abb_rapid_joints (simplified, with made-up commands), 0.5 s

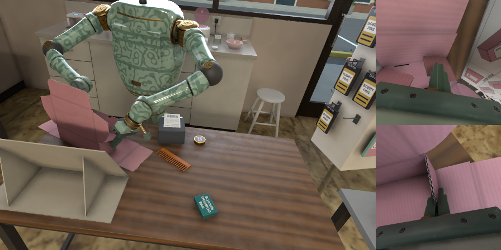R joints 69 28 -96 99 56 -85 -69, 516 -109 19, 50 -2 -86, -4 -100 0, 2. L joints 82 46 -107 97 78 -33 -30, 532 156 54, 37 -46 -80, 90 -3 43, 0. Torso joints 339. Base. Camera 1089 694 686, -76 -30 -57, -42 90 8
T_ROB_R: MoveAbsJ [69.4,28.3,-96.3,98.6,55.8,-84.8,-68.7], v10, fine, tool0;
T_ROB_R: g_MoveTo 2.4;
T_ROB_L: MoveAbsJ [82.2,46.4,-106.7,97.2,78.2,-33.0,-30.1], v10, fine, tool0;
T_ROB_L: g_MoveTo 0.0;
Set_torso [338.7];
Set_base [0.0,0.0,0.0];

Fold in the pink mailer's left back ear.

T_ROB_R: MoveAbsJ [68.7,27.9,-96.7,96.9,55.6,-82.9,-70.0], v20, fine, tool0;
T_ROB_R: g_MoveTo 0.0;
T_ROB_L: MoveAbsJ [84.6,28.8,-106.9,97.3,67.1,-65.2,9.8], v150, fine, tool0;
T_ROB_L: g_MoveTo 0.2;
Set_torso [337.8];
Set_base [0.0,0.1,0.0];
